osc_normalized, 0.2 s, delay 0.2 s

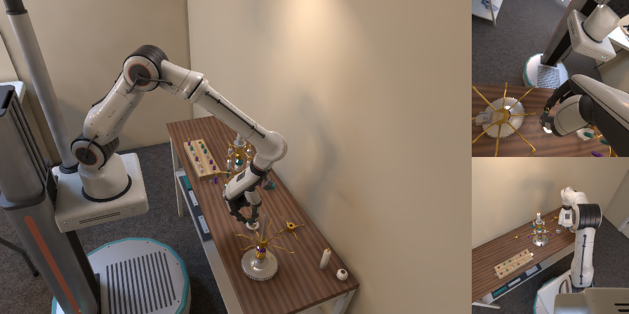R 501 -280 122, 25 -17 -95, -83 48 -30, 0, tips 28 50 176, 30 82 177, 8 57 91, -14 54 84, -30 54 77. Base. Camera 170 -952 945, 30 74 -60, 93 -36 3

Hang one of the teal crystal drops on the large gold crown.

[0.006, -0.015, -0.005, 0.001, 0.002, -0.018, 1.00, 0.000, 0.000, 0.000, 0.000, 0.000, 0.000, 0.000, 0.000, 0.000, 0.000, 0.000, 0.000, 0.000, 0.000, 0.000, 0.000, 0.000, 0.000]
